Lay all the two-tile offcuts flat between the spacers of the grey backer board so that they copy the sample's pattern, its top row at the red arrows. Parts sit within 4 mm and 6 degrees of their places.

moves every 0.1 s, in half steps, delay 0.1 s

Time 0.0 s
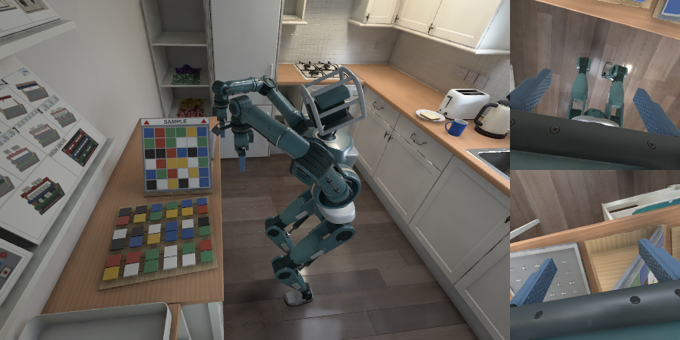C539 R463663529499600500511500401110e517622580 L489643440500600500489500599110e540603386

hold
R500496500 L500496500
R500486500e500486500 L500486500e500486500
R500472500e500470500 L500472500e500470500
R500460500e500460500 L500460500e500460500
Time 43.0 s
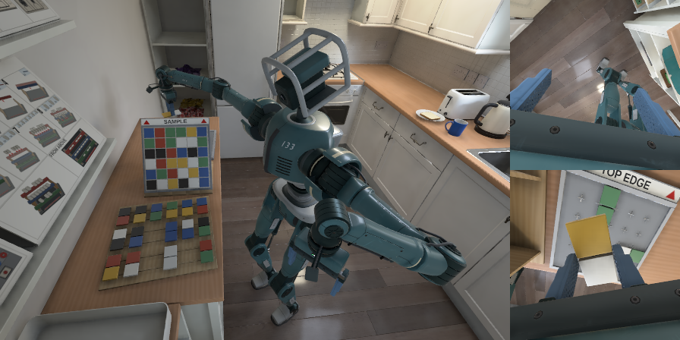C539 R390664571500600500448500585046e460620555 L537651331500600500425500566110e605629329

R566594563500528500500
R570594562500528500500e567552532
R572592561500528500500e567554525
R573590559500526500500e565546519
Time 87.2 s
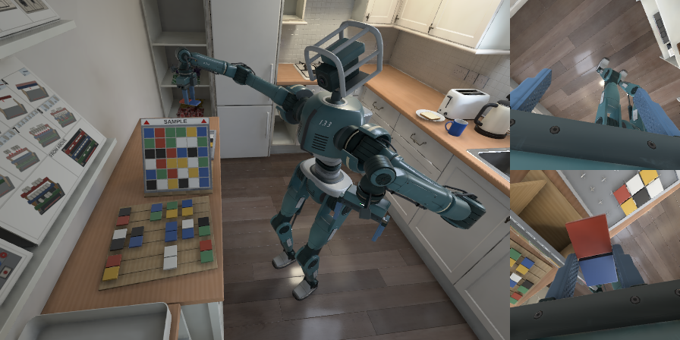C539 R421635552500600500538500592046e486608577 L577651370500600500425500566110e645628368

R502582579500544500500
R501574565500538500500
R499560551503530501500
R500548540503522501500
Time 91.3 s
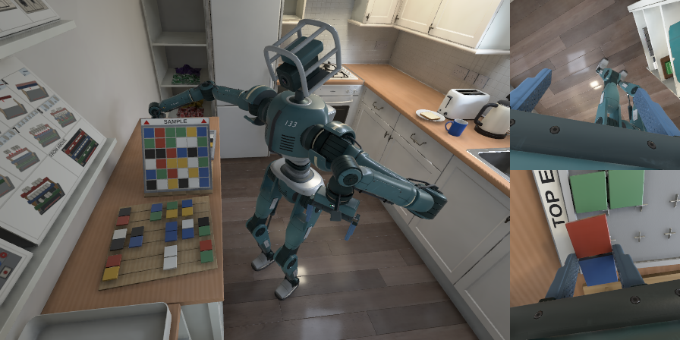C539 R372706556500600500599500514046e443629572 L556651368500600500417500555110e623628375

R500528500500514500500
R500516500500508500500
hold
hold
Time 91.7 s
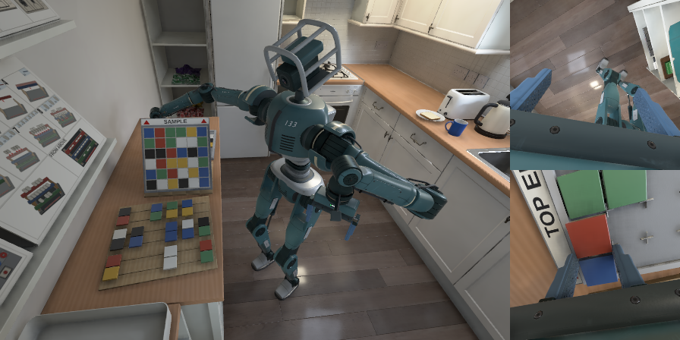C539 R372711556500600500600500505046e442631570 L556651368500600500417500555110e623628375

R499500498
hold
R500502500
R501512497
R503524495498498501500
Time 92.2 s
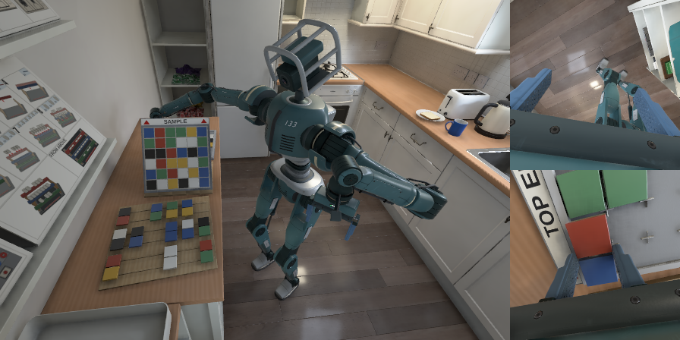C539 R372712556500600500600500506046e441631570 L556651368500600500417500555110e623628375

R503524495
R502516499e494500494
R500508500
R499504498500500500511
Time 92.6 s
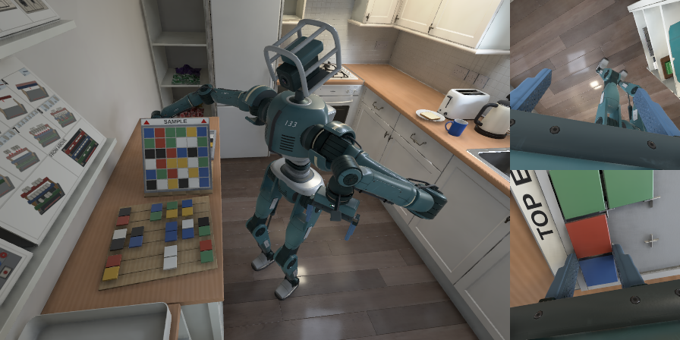C539 R373716556500600500600500506046e441632569 L556651368500600500417500555110e623628375

hold
hold
hold
hold
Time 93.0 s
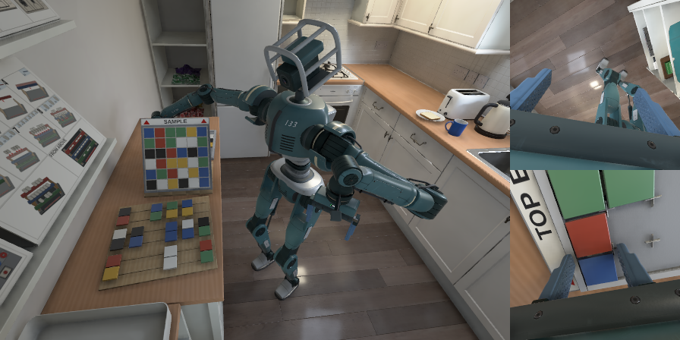C539 R373716555499600499600501506057e441632569 L556651368500600500417500555110e623628375

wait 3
R501502502
hold
hold
R501490502
R501476504
R499462504
R502452506
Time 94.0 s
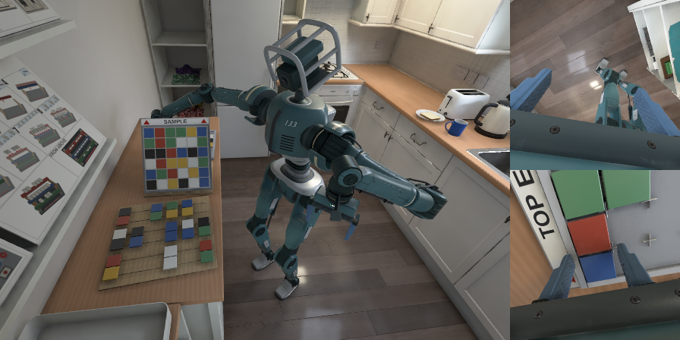C539 R373713556500600500600500506057e441631570 L556651368500600500417500555110e623628375

R503438510
R504422511500502500500
R502408508
R504400505501502497500
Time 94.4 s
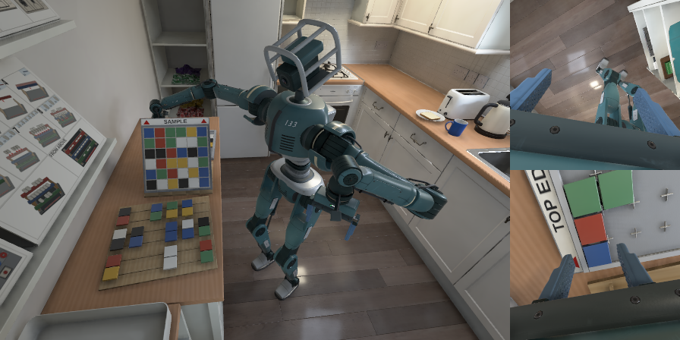C539 R374698558499600499600501506057e444627575 L556651368500600500417500555110e623628375

R503396503501502497500
R502396499500502500500
R502398499500502500500
R501396497
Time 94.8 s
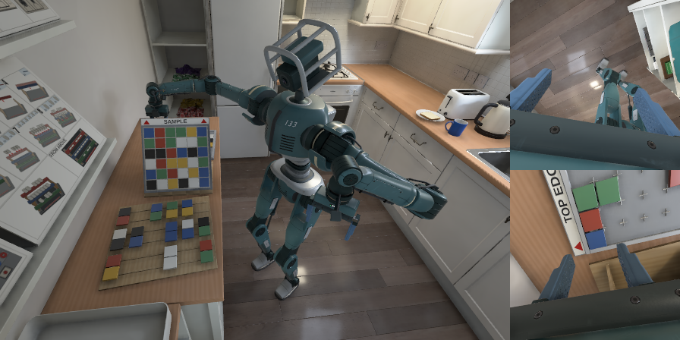C539 R374676559500600500600500504057e447624578 L556651368500600500417500555110e623628375

R501396496500502500500
R499398498
R500398500501502497500e488464476
R502398499501502497500
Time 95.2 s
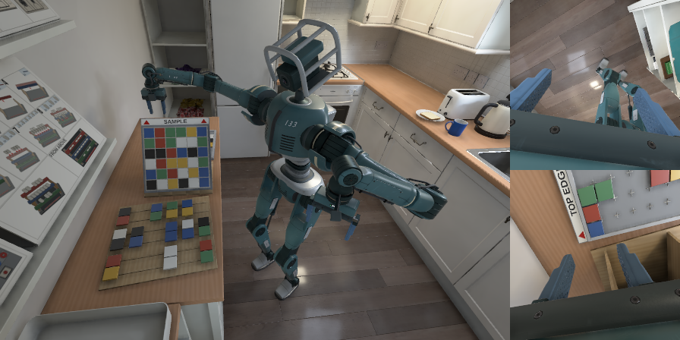C539 R375653558500600500600500503057e446619576 L556651368500600500417500555110e623628375

R502408499500504500500
R503428501
R501452502
R500470500
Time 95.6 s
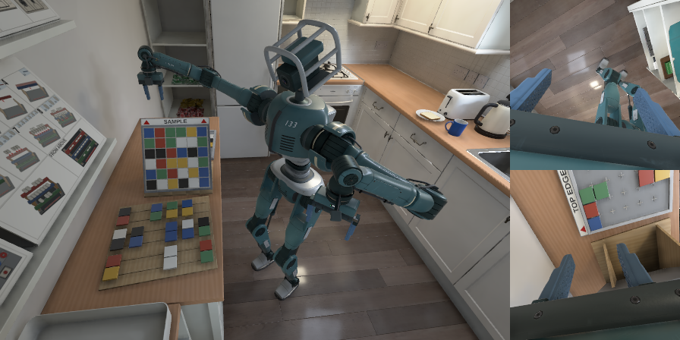C539 R375635559500600500600500501057e443612571 L556651368500600500417500555110e623628375

R500486500
hold
hold
hold
B501502502
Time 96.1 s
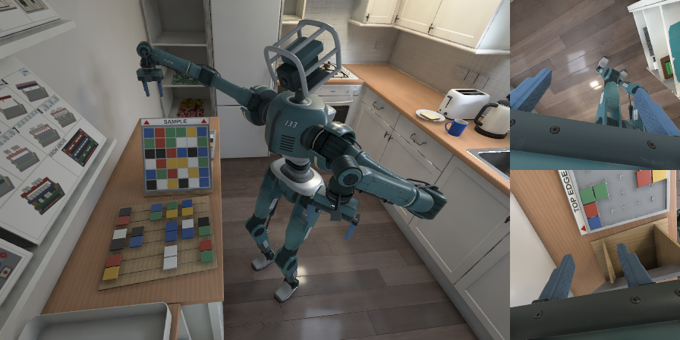C539 R375632559500600500600500501057e442610569 L556651368500600500417500555110e623628375

R500500500 B507507508
B514514516
B522521524
B528527531
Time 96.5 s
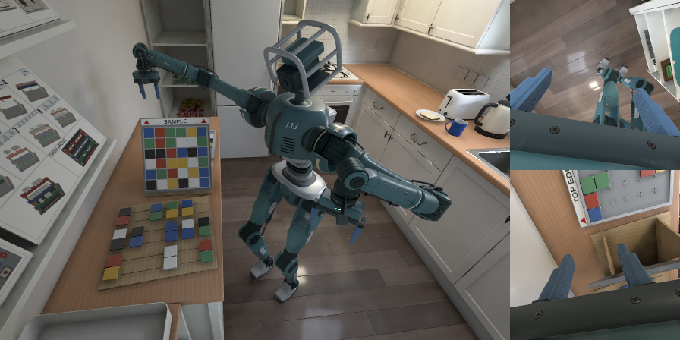C539 R372633548500600500600500505057e440610563 L559651364500600500415500552110e625628373

B532532536
B533534538
B534535539
B533533538
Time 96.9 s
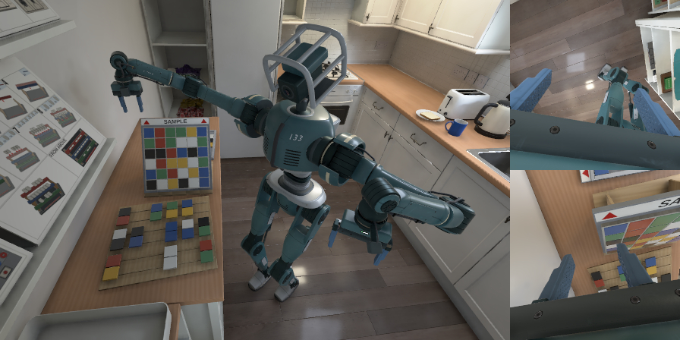C539 R365632508500600500599500515057e431610532 L570651345500600500410500543110e635628363

B530530534
B525525529
B519520522
B512512514
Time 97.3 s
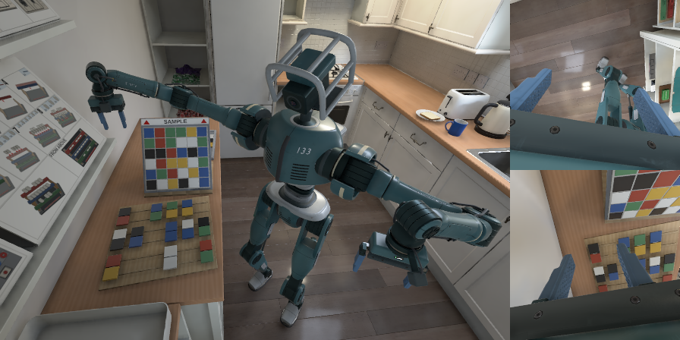C539 R361632472500600500597500525057e424610501 L582651330500600500406500534110e645628354

B505505506
hold
hold
hold
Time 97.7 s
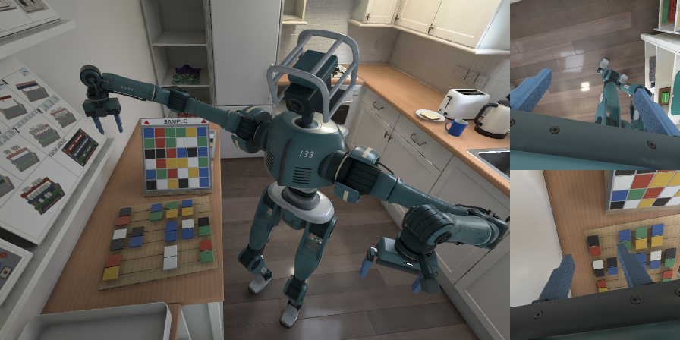C539 R361632467500600500596500527057e424610493 L584651328500600500405500532110e648628352

hold
hold
hold
hold
R499516498
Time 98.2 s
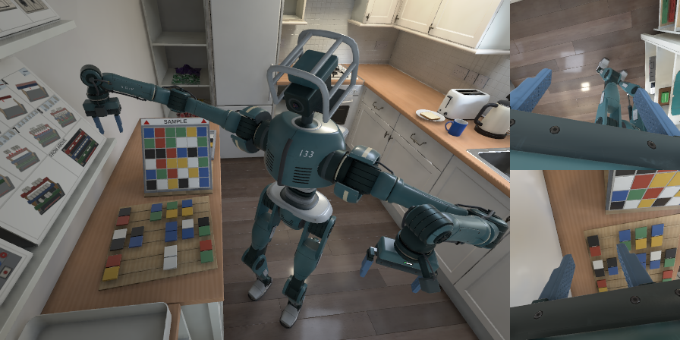C539 R361632467500600500596500527057e424610494 L584651328500600500405500532110e648628352

R501536496
R501560496
R501582496500502500500
R501604497
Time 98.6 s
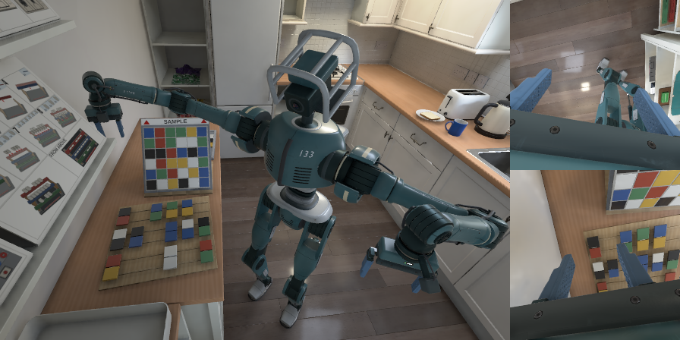C539 R361640466500600500596500527057e424613496 L584651328500600500405500532110e648628352

R502618499500502500500
R496624501
R487626500
R479624498
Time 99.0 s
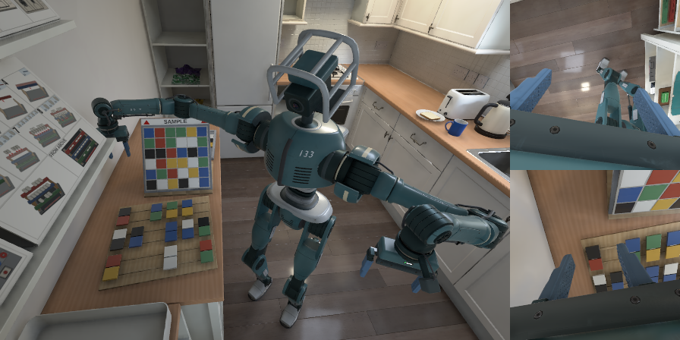C539 R361664465500600500597500525057e425621502 L584651328500600500405500532110e648628352

R474620496
R483614478e482518462
R498602453e482514457
R512576419499502503500e483516451
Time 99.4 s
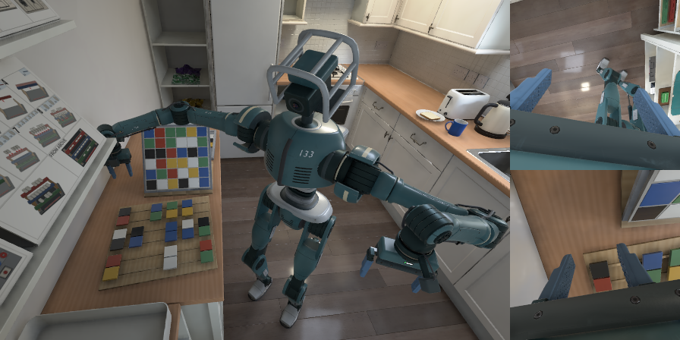C539 R357691463501600500597499525057e423626496 L584651328500600500405500532110e648628352

R521552393
R525534379500502500500
R526526376
R526520375500502500500
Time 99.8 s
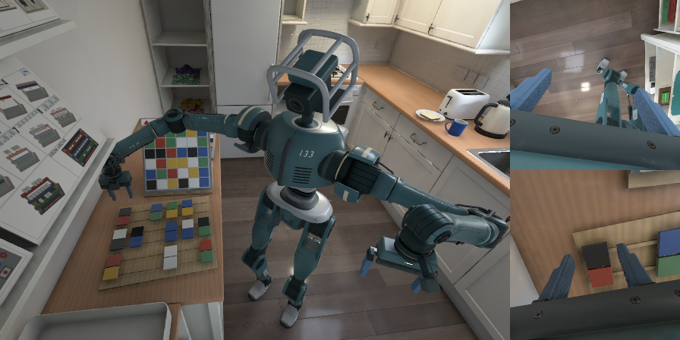C539 R361703442500600500597500524057e420629484 L584651328500600500405500532110e648628352

R524516377
R519512387
R518510402
R515510422498502501500
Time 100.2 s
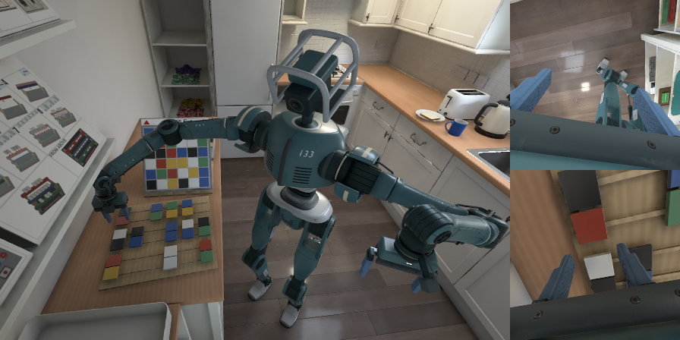C539 R365707416500600501597500523057e418632465 L584651328500600500405500532110e648628352

R511512442
R505516469500502500500
R502518487
R499512498
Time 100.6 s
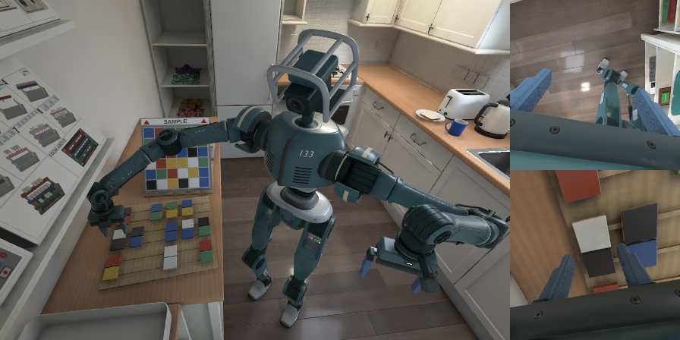C539 R368709403500600500598500522057e420635453 L584651328500600500405500532110e648628352

hold
hold
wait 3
R500498500
R498498501
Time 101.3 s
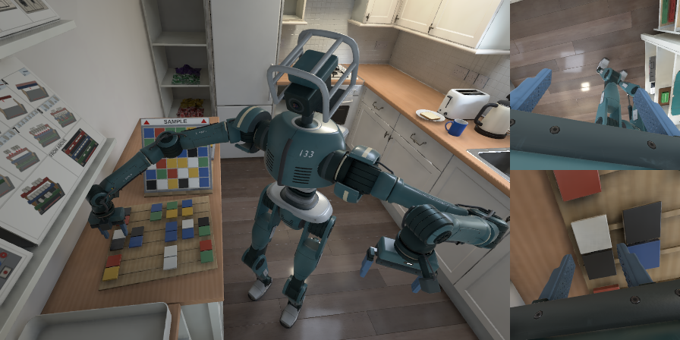C539 R368711403500600500598500521057e421636452 L584651328500600500405500532110e648628352

hold
hold
hold
R505506494
R506512492
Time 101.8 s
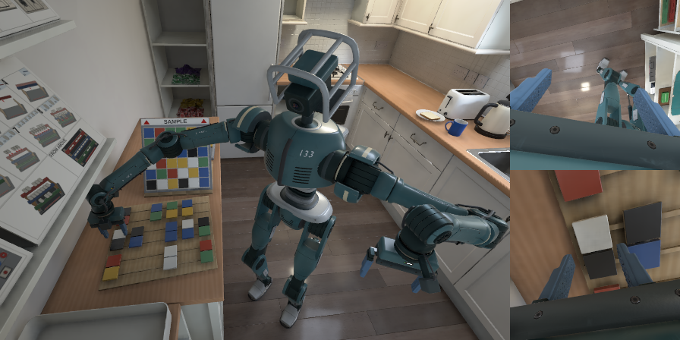C539 R368711403500600500598500521057e421636452 L584651328500600500405500532110e648628352

R505520494500502500500
R501524497
R500520500
R500512500
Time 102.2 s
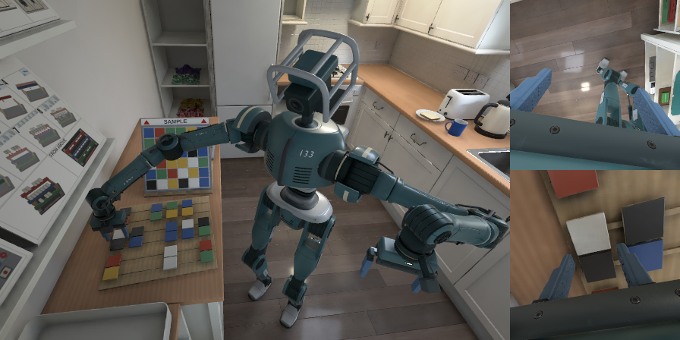C539 R368714402500600500598500521057e421638450 L584651328500600500405500532110e648628352

hold
hold
R500500500500500500481
hold
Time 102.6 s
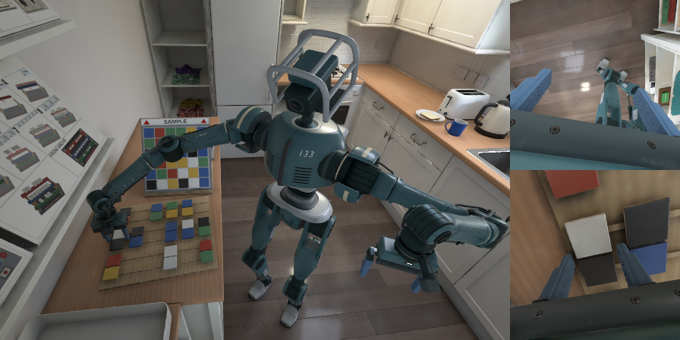C539 R368716402500600500598500521057e422639450 L584651328500600500405500532110e648628352

hold
hold
hold
hold
R500488500
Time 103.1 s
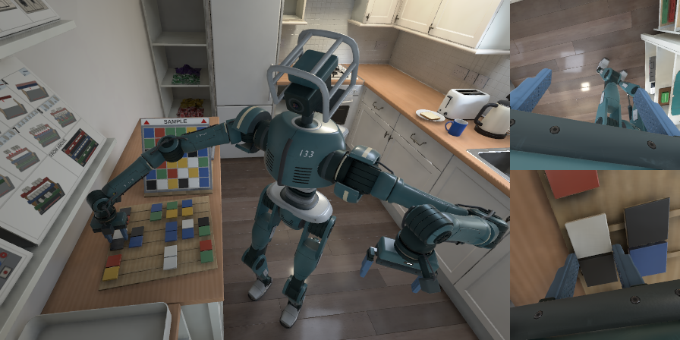C539 R368716402500600500598500521046e422639450 L584651328500600500405500532110e648628352

R499474503
R496466520500498500490
R495468544500496500500
R488472569500496500500
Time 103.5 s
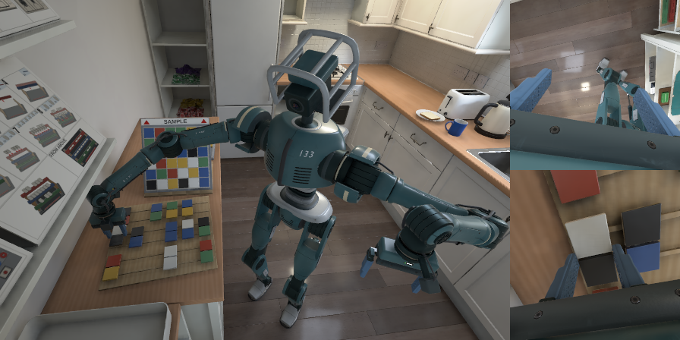C539 R368711405500600500598500522046e421636453 L584651328500600500405500532110e648628352

R483478591499494498500
R477480612
R473478622500498500500
R474476625500498500500
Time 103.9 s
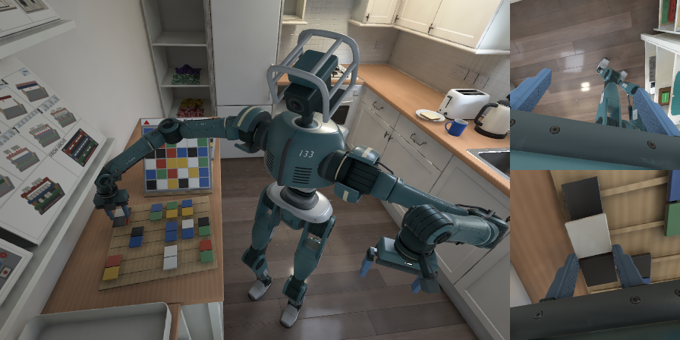C539 R364706426500600500597500525046e418632471 L584651328500600500405500532110e648628352

R474474625
R476470623500498500500
R476458619
R483430591502496499500
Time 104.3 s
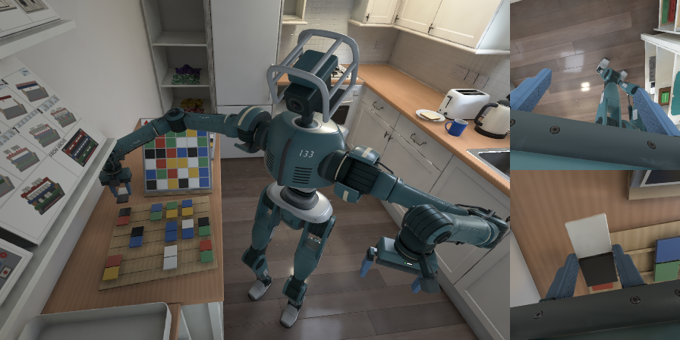C539 R359701453500600500596500526046e421629489 L584651328500600500405500532110e648628352

R491402564502494499500
R506384534500494500500
R519376515500496500500
R520370504502496499500e511470515
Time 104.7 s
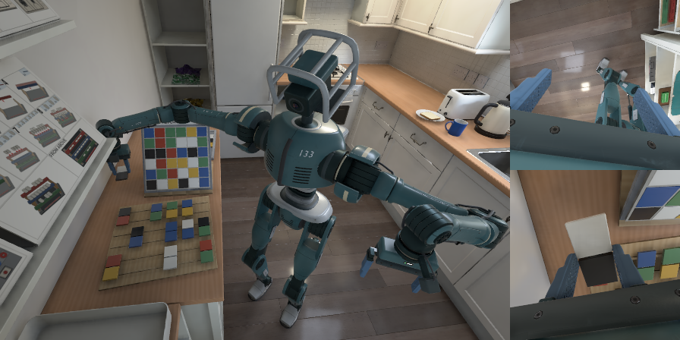C539 R358679465500600499595500530046e424624499 L584651328500600500405500532110e648628352

R513370500502496499500e504466499
R507370496500496500500
R503372495502496499500
R501386496502496499500
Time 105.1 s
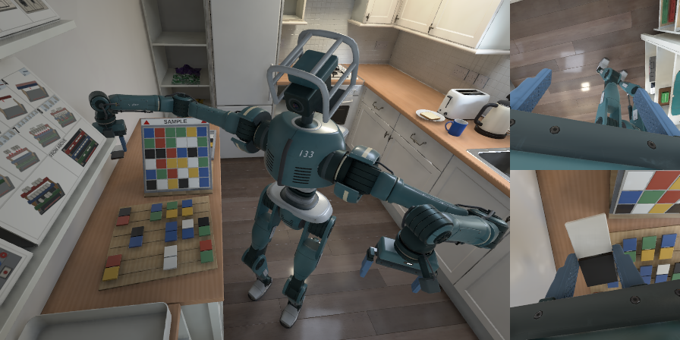C539 R361651466500600499594500533046e425618500 L584651328500600500405500532110e648628352

R501406496
R499436496500498500500
R499460498
R500480500
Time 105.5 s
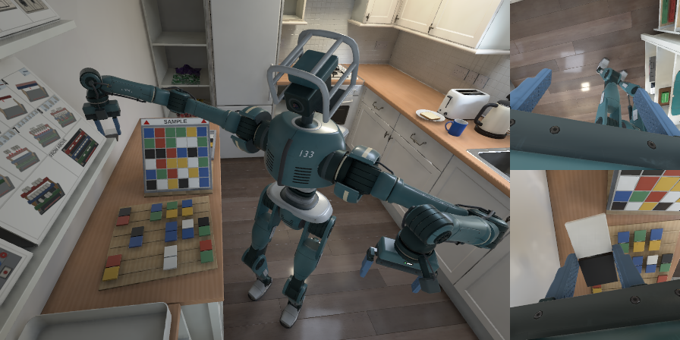C539 R361634465500600500594500535046e423610493 L584651328500600500405500532110e648628352

hold
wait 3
B499500499
B492500491
B479502476
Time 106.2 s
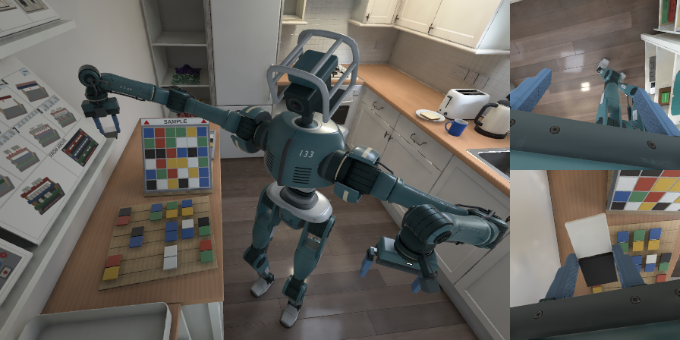C539 R361632465500600500594500535046e423609492 L584651328500600500405500532110e648628352

R501498504 B465504460
R504496507 B453506446
B444508436
B440509432
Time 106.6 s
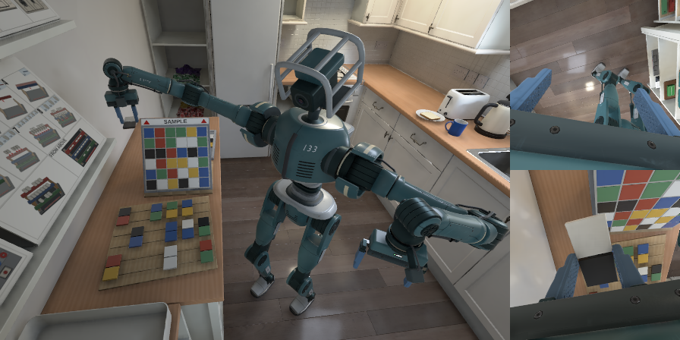C539 R374632495500600500597500524046e439609514 L581651334500600500409500542110e647628351

B441509433
B447507438
B455506447
B467504461
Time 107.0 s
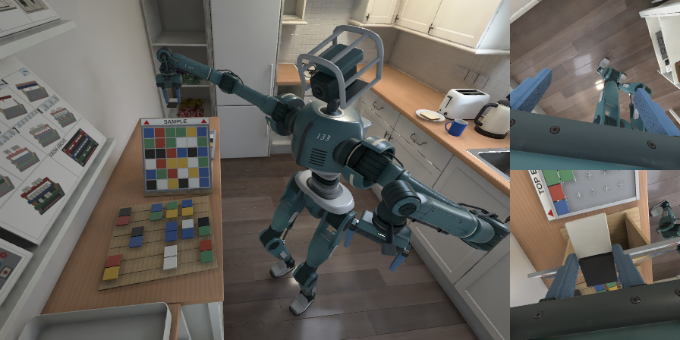C539 R411632550500600500600500503046e482609558 L578651348500600500421500561110e645628350

B480503477
hold
hold
hold
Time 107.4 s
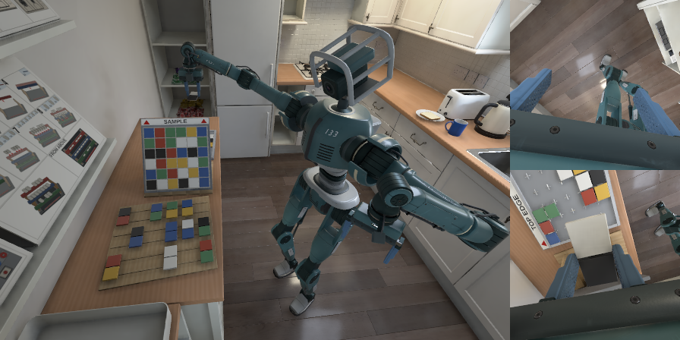C539 R423632563500600500600500497046e491609564 L578651352500600500425500566110e645628349

hold
hold
hold
hold
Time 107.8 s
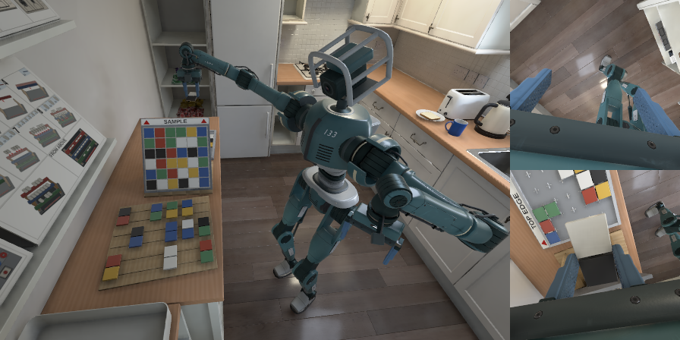C539 R422632563500600500600500497046e490609564 L577651351500600500425500566110e645628349

R500512500
R501528502
R501548502500498500500
R500564500
